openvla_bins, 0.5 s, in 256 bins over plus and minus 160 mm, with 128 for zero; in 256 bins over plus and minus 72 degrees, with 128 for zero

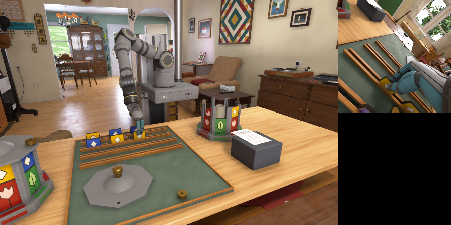R -122 79 821, 1 95 32, 37 29 -88, 0, tips 13 33 105, 18 46 105, 4 46 105. Base. Camera 381, -2 -95 -32

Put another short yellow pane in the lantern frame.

128 117 124 128 128 128 0 128 128 128 128 128 128 128 128 128 128 128 128
